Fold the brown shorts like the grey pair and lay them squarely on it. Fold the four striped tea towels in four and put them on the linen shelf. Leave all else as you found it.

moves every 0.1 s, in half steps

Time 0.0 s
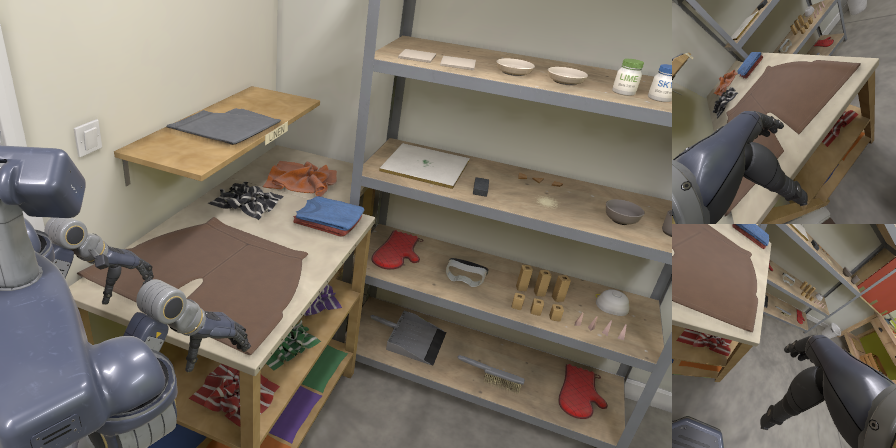C530 R452718476500600500570500571096t515488623i521606624m504606625r487607622l472604602e407724413 L387724533500600500430500429096t515512623i521394624m504394625r487393622l472396602e344733475

R499500498 L499498498
B501498502
B504492509
B507484518
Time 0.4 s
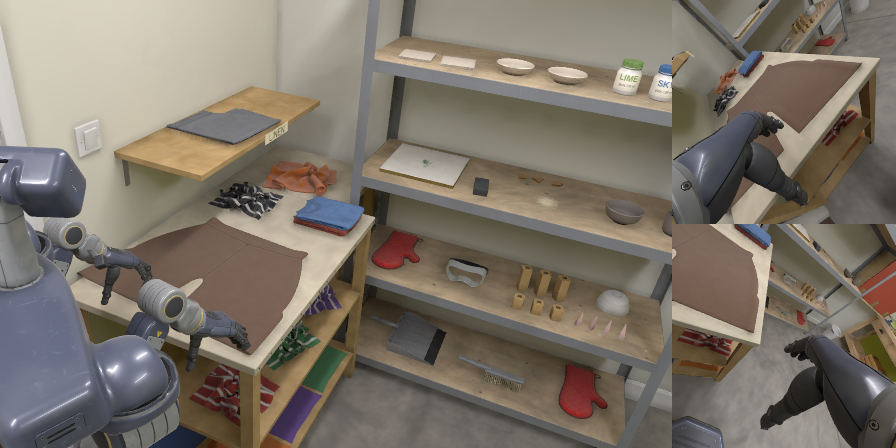C530 R452718477501600500569500572096t515488623i521606624m504606625r487607622l472604602e408724413 L387724532500600500431500428096t515512623i521394624m504394625r487393622l472396602e345732475

B511476527
B515469535
B519463543
B522457550
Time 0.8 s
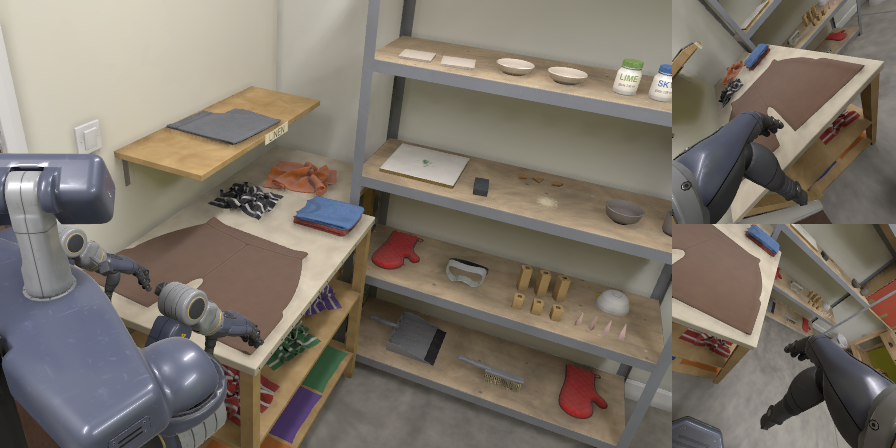C530 R460718478500600500560500580096t515488623i521606624m504606625r487607622l472604602e422724410 L388724526500600500440500420096t515512623i521394624m504394625r487393622l472396602e352732465

B525452556
R501498498 B527448562
B529445566
B531442569
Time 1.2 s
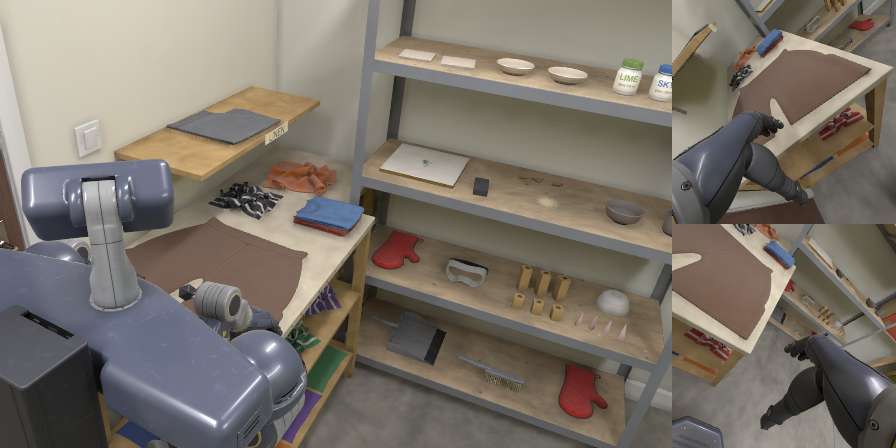C530 R471718483500600500544500590096t515488623i521606624m504606625r487607622l472604602e446724409 L391724516500600500456500410096t515512623i521394624m504394625r487393622l472396602e367732450

B532440570
B532439571
L502500499 B532440572
R500500500 B532441571
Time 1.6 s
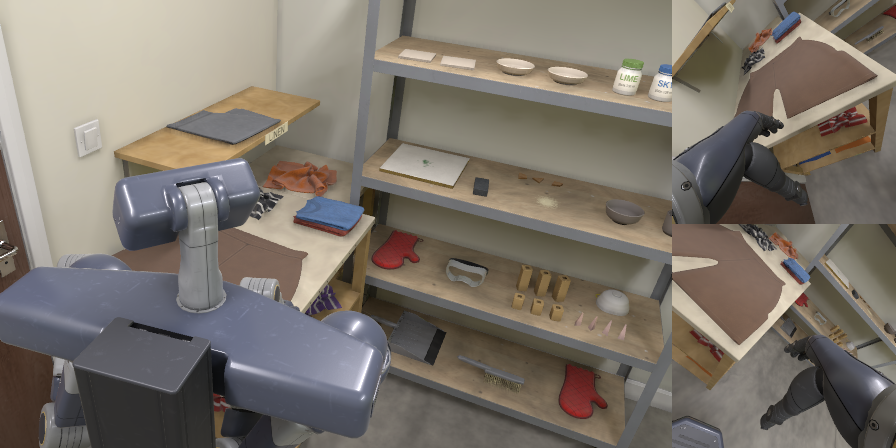C530 R482718492500600500523500597096t515488623i521606624m504606625r487607622l472604602e474724414 L398724506500600500477500403096t515512623i521394624m504394625r487393622l472396602e388733436

B530443567
B528446563
B526450559
B524455554
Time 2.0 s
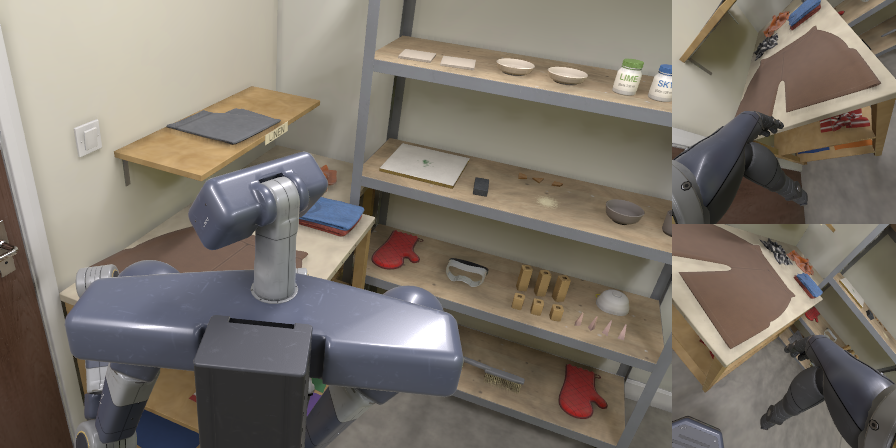C530 R490718501500600500504500600096t515488623i521606624m504606625r487607622l472604602e497724423 L405724499500600500496500400096t515512623i521394624m504394625r487393622l472396602e409733428

B520460547
B517466539
B513473531
B510480523
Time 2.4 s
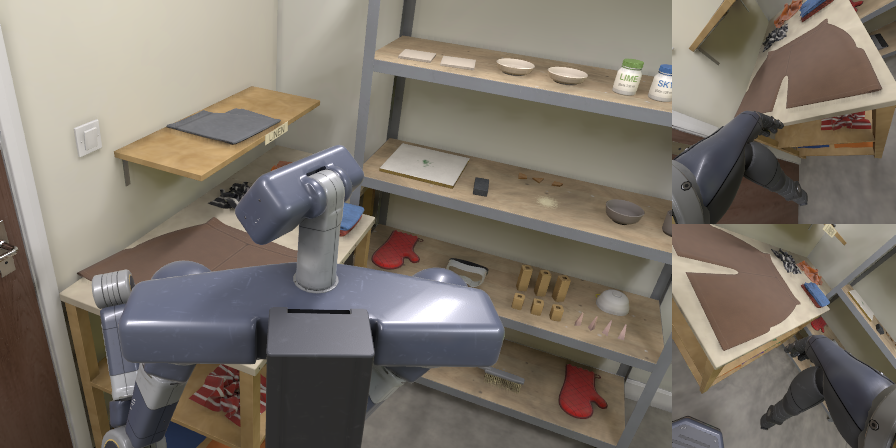C530 R495718508500600500492500600096t515488623i521606624m504606625r487607622l472604602e511724432 L409724496500600500508500400096t515512623i521394624m504394625r487393622l472396602e423733426

B506488515
B502495506
hold
hold
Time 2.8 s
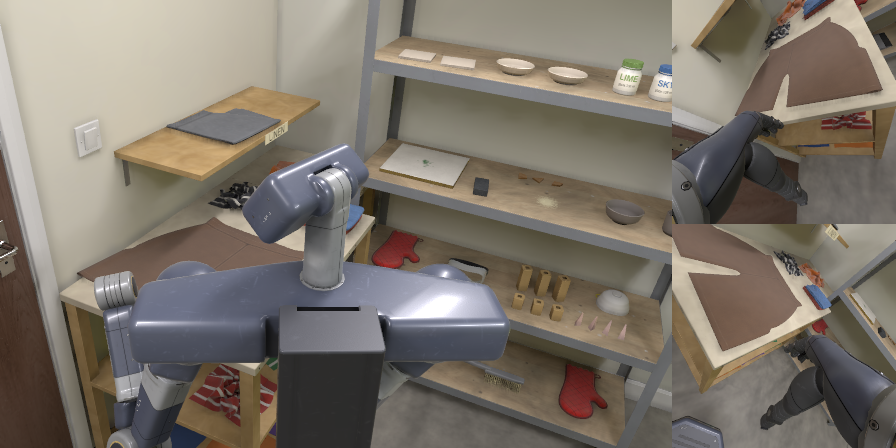C530 R494718508500600500490500600096t515488623i521606624m504606625r487607622l472604602e514724433 L410724495500600500509500400096t515512623i521394624m504394625r487393622l472396602e426733425

hold
hold
hold
hold
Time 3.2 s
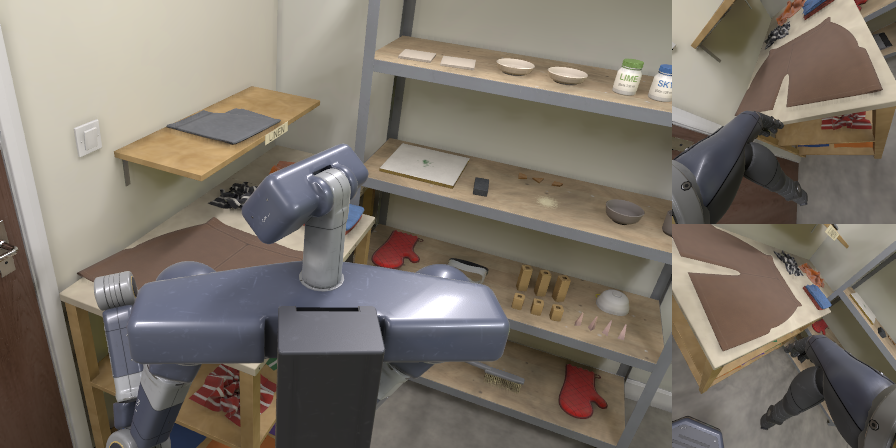C530 R495718509500600500491500600096t515488623i521606624m504606625r487607622l472604602e514724433 L410724495500600500509500400096t515512623i521394624m504394625r487393622l472396602e426733425

hold
hold
B501499502
B503494507
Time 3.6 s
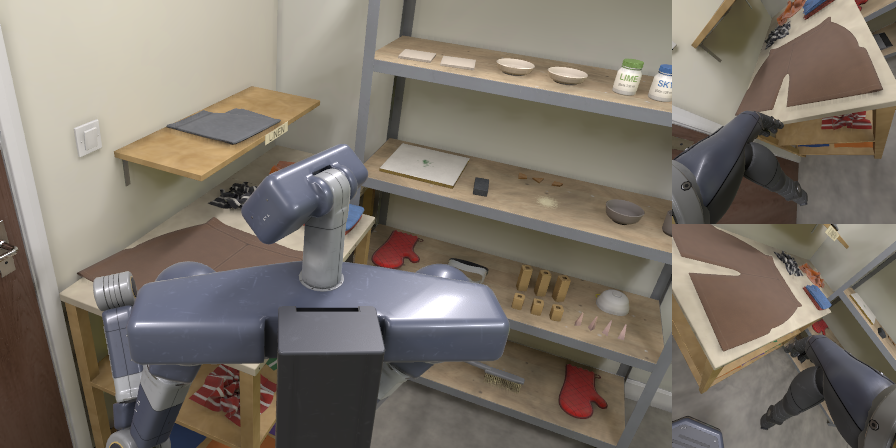C530 R494718508500600500490500600096t515488623i521606624m504606625r487607622l472604602e514724434 L409724495500600500510500400096t515512623i521394624m504394625r487393622l472396602e426733425

B506487515
B509480523
B512473530
B515467537
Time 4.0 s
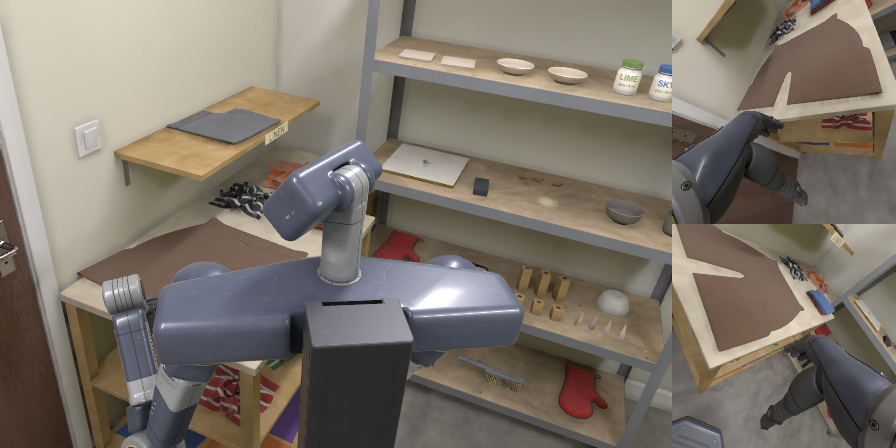C530 R497718513500600500482500598096t515488623i521606624m504606625r487607622l472604602e521724439 L413724493500600500517500402096t515512623i521394624m504394625r487393622l472396602e434733424

B518462544
B521457551
B524453556
B527449561
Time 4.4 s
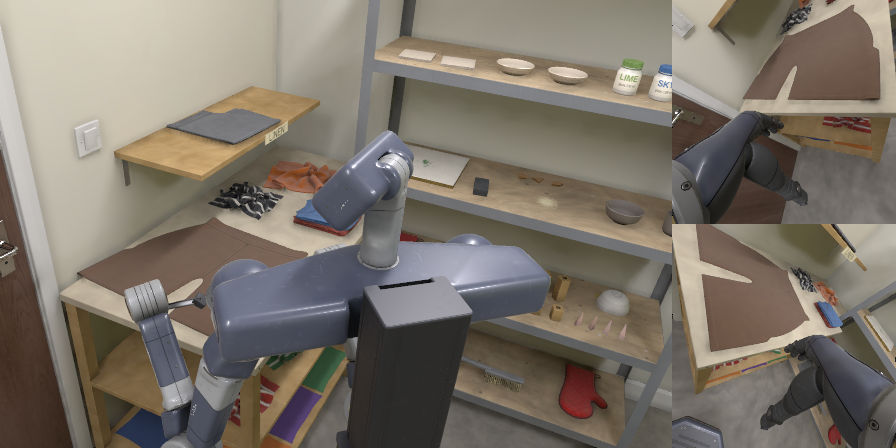C530 R500718522500600500467500594096t515488623i521606624m504606625r487607622l472604602e535724452 L421724489500600500533500406096t515512623i521394624m504394625r487393622l472396602e451733425

B528445565
B530442568
B531440571
B532439573
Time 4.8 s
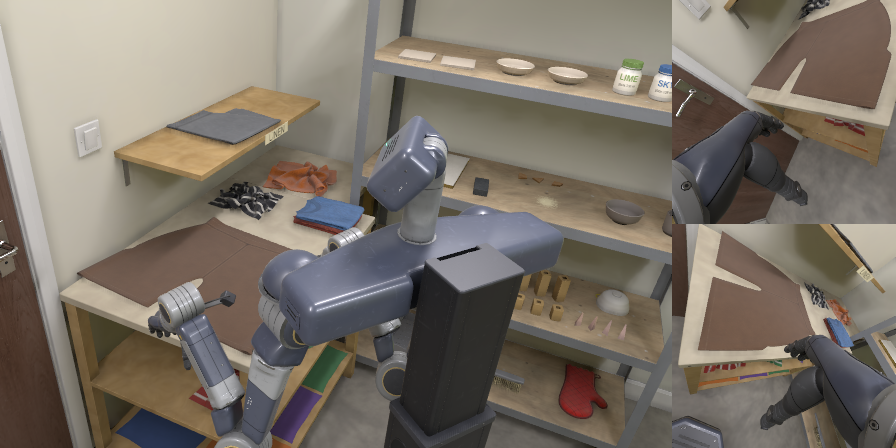C530 R502718535500600500447500585096t515488623i521606624m504606625r487607622l472604602e551724474 L432724486500600500553500415096t515512623i521394624m504394625r487393622l472396602e475733429

B532438574
B533438574
B532438573
B531439572
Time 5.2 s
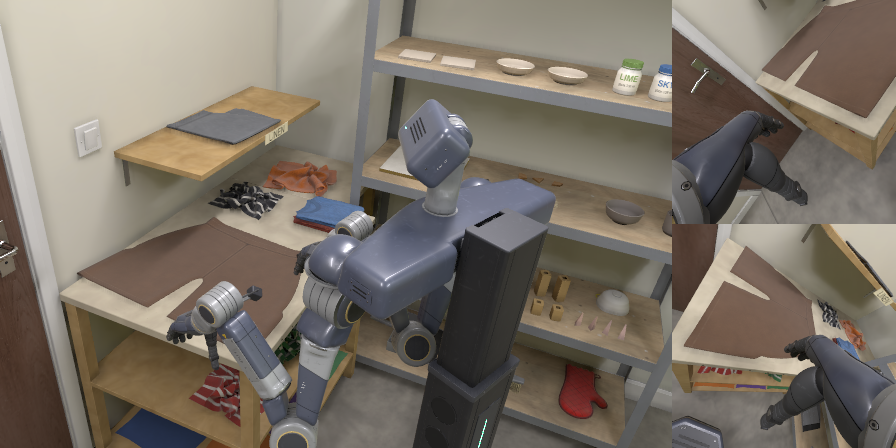C530 R501718549500600500429500571096t515488623i521606624m504606625r487607622l472604602e563724500 L444724485500600500571500429096t515512623i521394624m504394625r487393622l472396602e498733440

B530441570
B529444566
B527448562
B525452558
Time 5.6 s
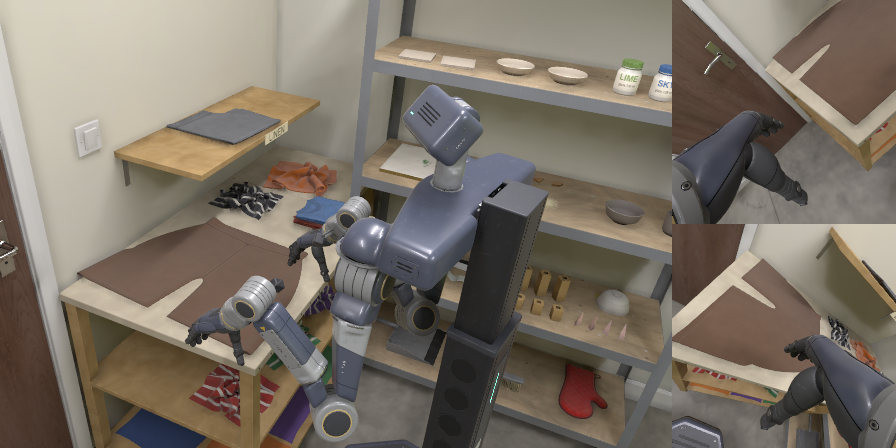C530 R498718561500600500417500555096t515488623i521606624m504606625r487607622l472604602e568724526 L454724487500600500583500445096t515512623i521394624m504394625r487393622l472396602e517733454

B522456552
B519460546
B516466540
B513472533
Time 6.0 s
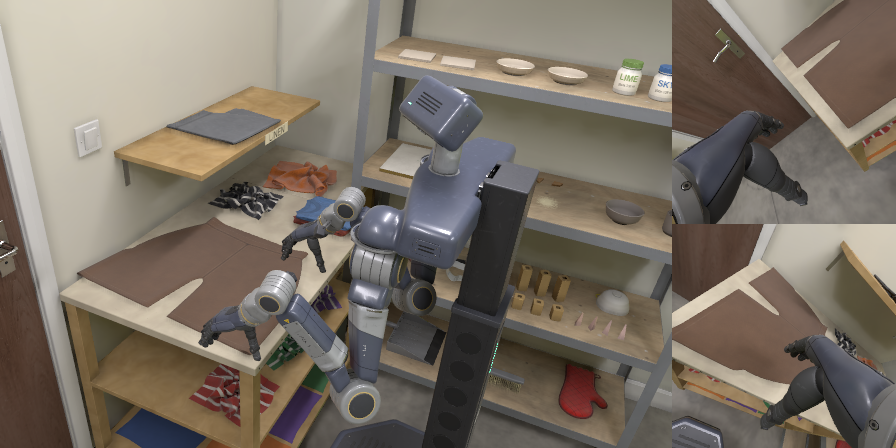C530 R494718569500600500410500543096t515488623i521606624m504606625r487607622l472604602e568724545 L461724489500600500590500457096t515512623i521394624m504394625r487393622l472396602e529733466

B510478525
B507484518
B504491511
hold
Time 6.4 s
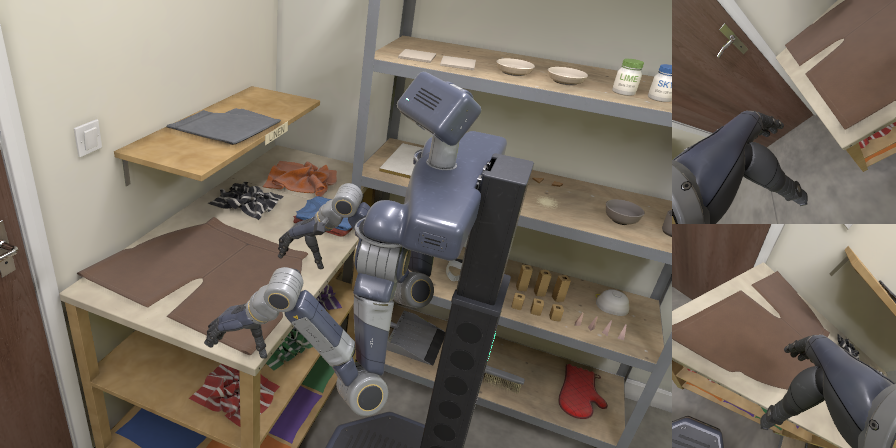C530 R492718571500600500408500539096t515488623i521606624m504606625r487607622l472604602e567724553 L464724490500600500592500461096t515512623i521394624m504394625r487393622l472396602e533733471

hold
R498500517t500502501i500498501m500498500r500498500l500498501 L500500508t500498501i500502501m500502500r500503500l500502501
R495500543t500510501i500490501m500489500r500489500l500492504 L500500525t500490501i500510501m500511500r500511500l500508504
R492504570t500511501i500489501m500488500r500488500l500492504 L500500541t500489501i500511501m500512500r500512500l500508504
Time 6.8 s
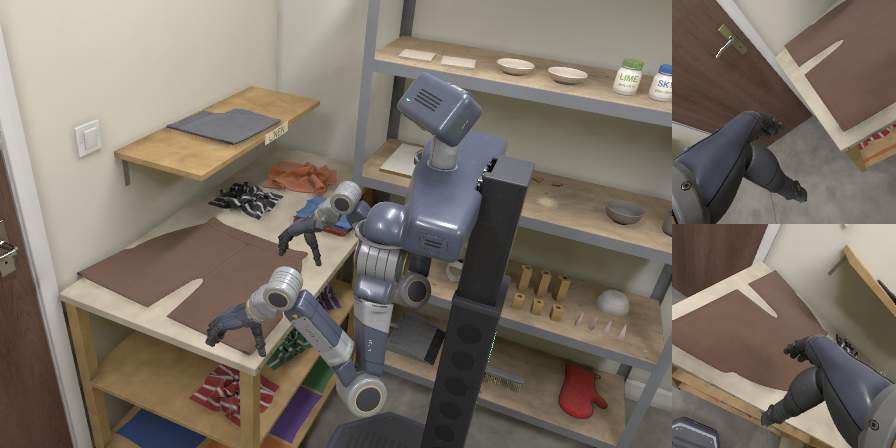C530 R491718577500600500408500539091t515494624i521599626m504600625r488600622l472600605e566724553 L463724493500600500592500461091t515506624i521401626m504400625r488400622l472400605e532733472

R489508586500502500500t500513500i500487500m500488500r500488500 L501502549500502500500t500487500i500513500m500512500r500512500
R489510586t500512500i500489500m500488500r500488500l501495503 L500506548t500488500i500511500m500512500r500512500l501505503
R490512581t500513500i500488500m500488500r500488500l501488503 L500508546t500487500i500512500m500512500r500512500l501512503
R491516577501502502500t500514500i500488500m500488500r500488500l501489503e471500516 L499512544t500486500i500512500m500512500r500512500l501511503
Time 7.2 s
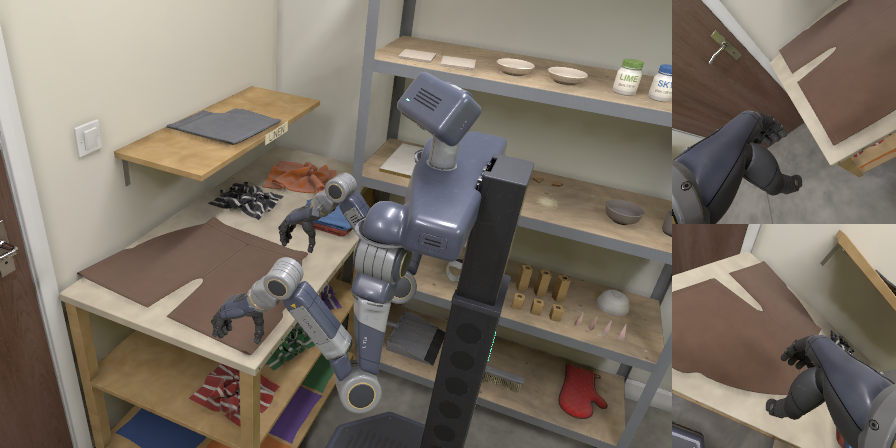C530 R488721595500600500408500540061t515509624i521584626m504585625r488585622l473588609e558724557 L463726504501600500592500460061t515491624i521416626m504415625r488415622l473412609e531734474

R491520575t500502500i500500499m500500499r500495500l500491501e475500515 L499514544501502502500t500496500i500501500m500501500r500505500l500508501
R492524572t500511500i500496500m500498500r500495500l499496499 L500516541t501485498i500506499m500503499r500505500l499504499
R494526570500502500500t500501500i500496500m500496500r500497500l499504498 L500518541500502500500t500497500i500504500m500505500r500504500l499499498
R493528566t500503500i500494500m500495500r500496500l499499499 L500520539i500505500m500505500l499502498
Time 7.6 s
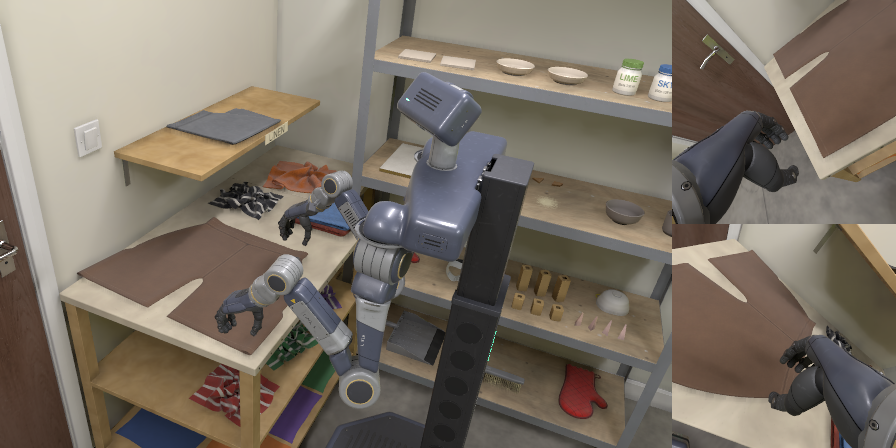C530 R486726611500600500409500541048t515517624i521579625m504580625r488579622l472584609e553725562 L462730513500600500591500459044t516480624i521422625m504421625r488422622l473419610e532735479

R493530562t500499500i500497500m500495500r500498500l500497500 L499520537m500504501l500500499
R495530559t501511499i500495500m500498500l500495500 L499522537l500502500
R496532557501502502500t501523495i500490498m500496499 L499524537500502500500m500501500
R498534554t500503500i500498500m500499500 L500526533
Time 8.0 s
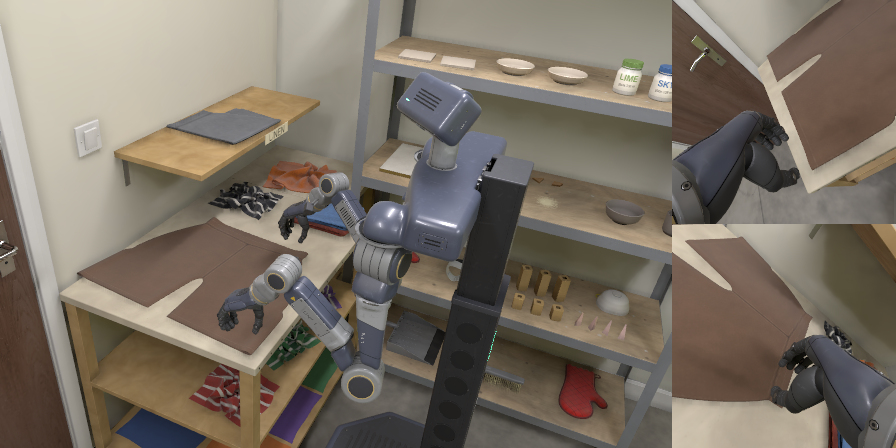C530 R485734624500600500409500542028t516530622i521571624m504576625r488578622l472579609e550726567 L461736521501600500591499458045t515483624i521423625m504423626r488423622l473420609e535737485

R497538552t499492501i500504500 L500530531501502502500
R498548548e500506516 L500542531
R499556542t500492501 L499550529
R500550531 L499544521e550494588
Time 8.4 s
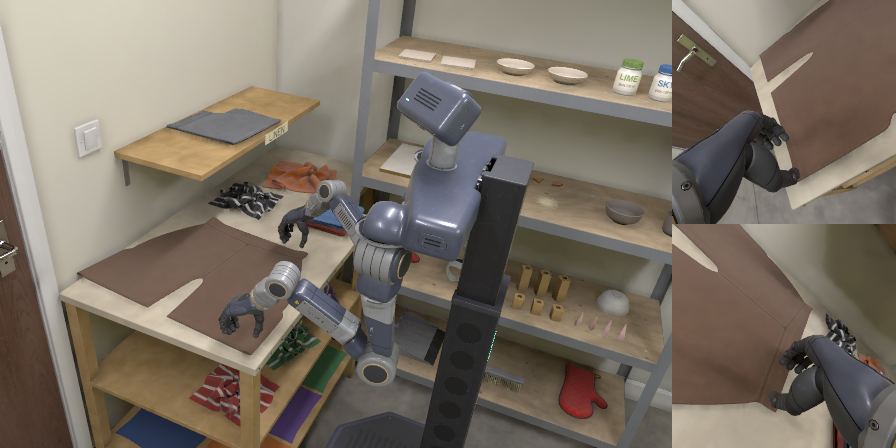C530 R484745634500600500409500542044t515518625i521577625m504577625r488578622l472579609e550728571 L461745527500600500591500458045t515483624i521423625m504423625r488423622l473421609e544738499

R502538522 L502532514e536492567
R501520510 L502518506e519494534
Le504498509
hold
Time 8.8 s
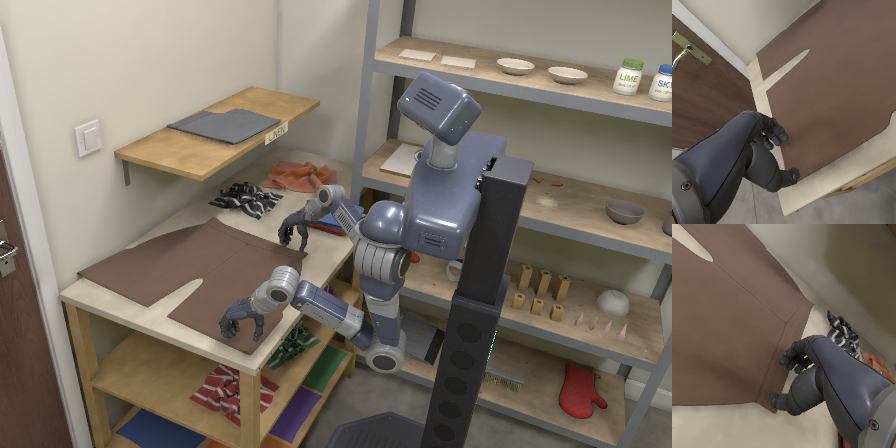C530 R483749636500600500409500542044t515517625i521577625m504577625r488578622l472579609e552729573 L461749529500600500591500458045t515483624i521423625m504423625r488423622l473421609e549736508

hold
hold
hold
L504498501
hold
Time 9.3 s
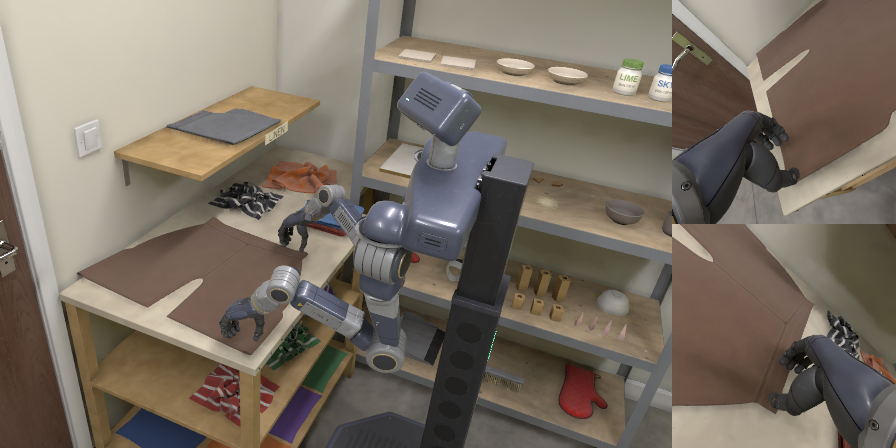C530 R483749636500600500409500542044t515517625i521577625m504577625r488578622l472579609e552729573 L461749529500600500591500458045t515483624i521423625m504423625r488423622l473421609e549736509

L504498499
hold
hold
R504510499 L502510501
R506522498 L502522501
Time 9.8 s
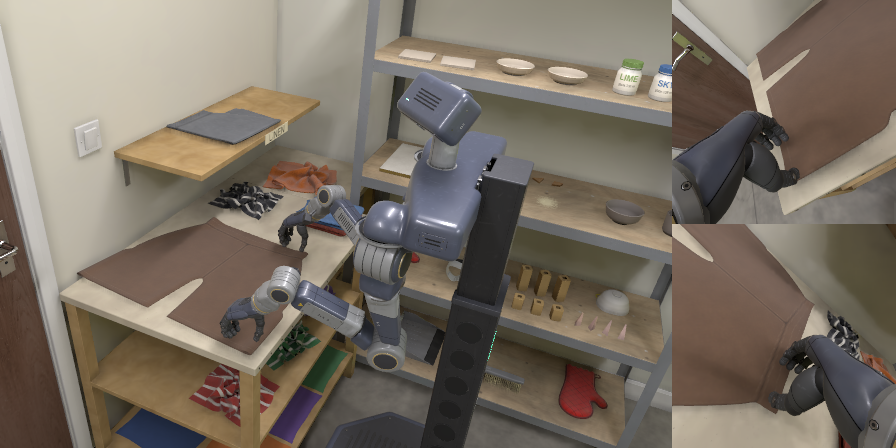C530 R484749636500600500409500542044t515517625i521577625m504577625r488578622l472579609e553730573 L461749529500600500591500458045t515483624i521423625m504423625r488423622l473421609e550736510

R506526500 L503526503
R504524499 L502524501
R502514499 L502516499
R502504499
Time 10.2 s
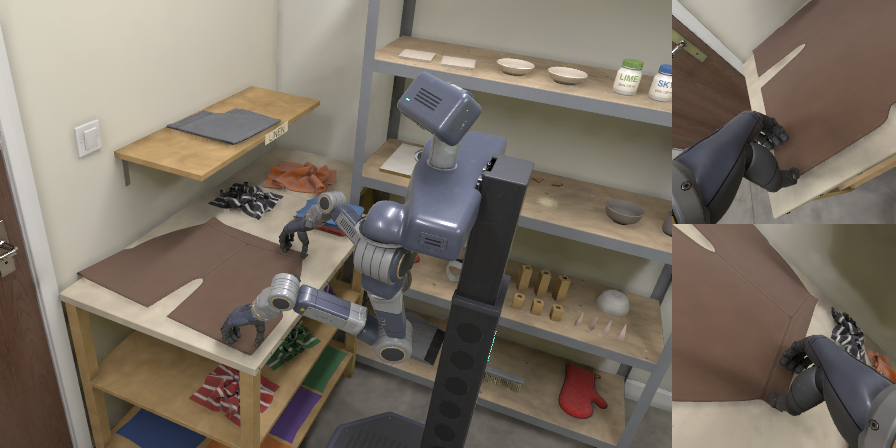C530 R484754636500600500409500542044t515517625i521577625m504577625r488578622l472579609e557731574 L461754529500600500591500458045t515483624i521423625m504423625r488423622l473421609e554734515

hold
hold
R501502498 L502502499
R501506498 L502504499
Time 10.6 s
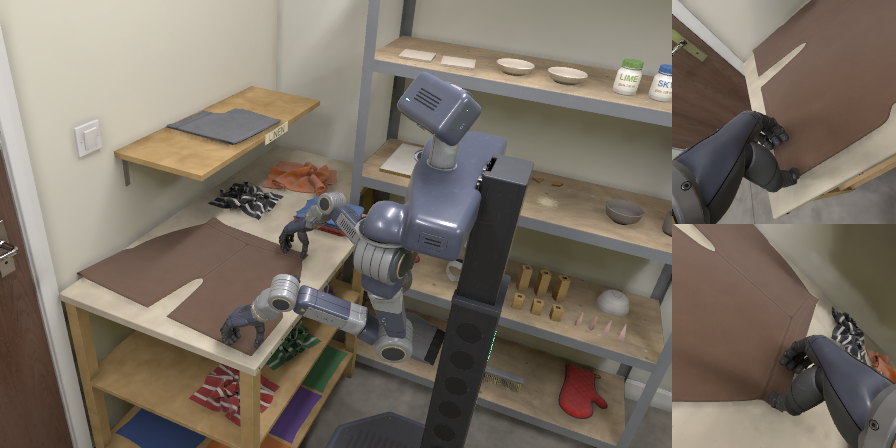C530 R484755636500600500409500542044t515517625i521577625m504577625r488578622l472579609e557731574 L461755529500600500591500458045t515483624i521423625m504423625r488423622l473421609e554734515

R502506499 L502506501
R502506499 L502506501
R502508499 L502506499
Rt500499500i500500501
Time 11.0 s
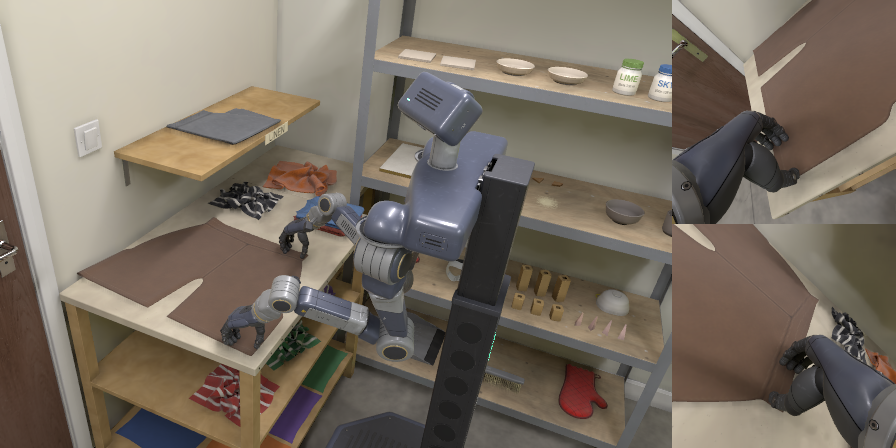C530 R484755636499600501409499542044t515517624i521577625m504577625r488578622l472579609e558732574 L461755529499600501591501458045t515483624i521423625m504423625r488423622l473421609e555734516

hold
Rm500500501
Rt500504500i500496500m500497501r500496500l500496500 Lt500496500i500504500m500504500r500504500l500503500
Rt500505500i500494500m500496501r500495500l500495500 Lt500495500i500505500r500505500l500504500
Rm500495500r500495500 Lm500505500r500505500
Rt500505500i500493500m500494500r500495500l500495500 Lt500496500i500505500m500505500r500505500l500504500
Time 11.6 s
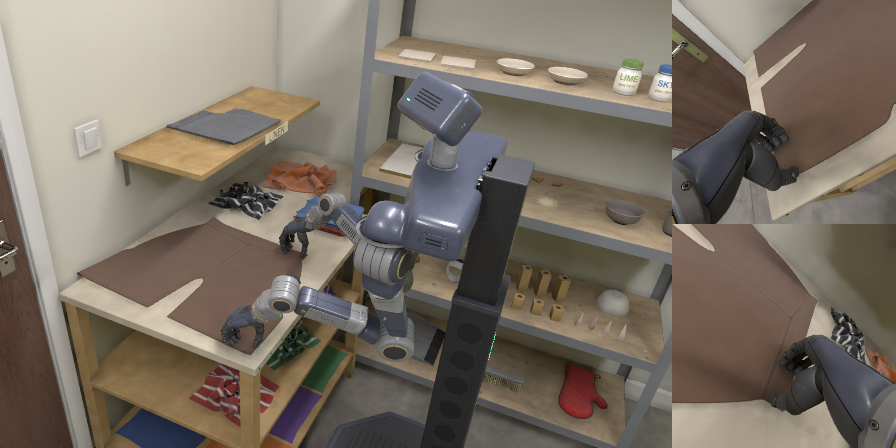C530 R484755636499600501409499542041t515519625i521574626m504575626r488573622l472575609e558732574 L461755529499600501591501458040t515480624i521425626m504425625r488427622l473424609e555734516

Rt500505500i500492500m500494500r500495500l500495500 L504504499t500496500i500505500m500505500r500505500l500504500
Rt500505500m500494500r500495500l500495500 Lt500496500i500506500m500505500r500505500l500504500
R504508499t500506500i500491499m500494500r500495500l500495500 Lt500496500i500506500m500505500r500505500l500505500
Rt500506500i500496499m500494500r500495500l500495500 Lt500495500i500507500m500505500r500505500l500505500
